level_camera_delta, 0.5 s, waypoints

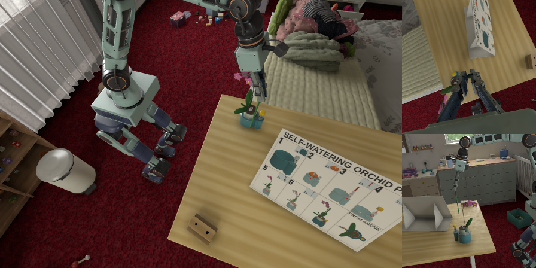R 172 517 438, 31 93 -18, -43 -3 -90, 11. Base. Camera 852, -4 87 49, 100 5 0

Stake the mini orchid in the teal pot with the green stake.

R528507597503481499489 B500500500
